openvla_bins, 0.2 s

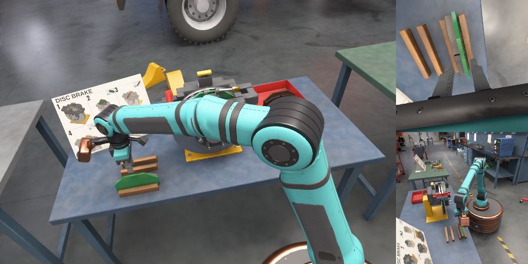R -256 129 959, 9 74 67, 16 65 -74, 30. Base. Camera 861, -10 -74 -67

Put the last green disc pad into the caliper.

129 142 139 128 128 128 69 128 128 128
